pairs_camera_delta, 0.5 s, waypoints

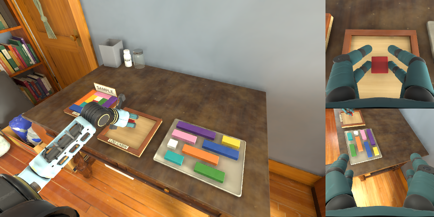R 466 23 327, -51 4 86, 68 -59 44, 112, tips 19 -66 131, 19 66 131, -19 66 131, -19 -66 131. L -147 45 708, 29 11 95, 91 28 -31, 28, tips 19 23 131, 19 -22 131, -19 -23 131, -19 24 131. Base. Camera 582, 0 -74 -67

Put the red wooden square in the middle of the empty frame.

R: position x=+0 y=+0 z=+0 | L: position x=+2 y=+20 z=+18 rotation rx=+0.1 ry=+0.4 rz=+0.4 grip=+1 thumb thumb_x=+0 thumb_y=+0 thumb_z=+1 index index_x=+0 index_y=+0 index_z=+0 middle middle_x=+0 middle_y=+11 middle_z=-3 ring ring_x=+0 ring_y=-11 ring_z=-3 | base forward=+0 left=+0 turn_left=+0.0
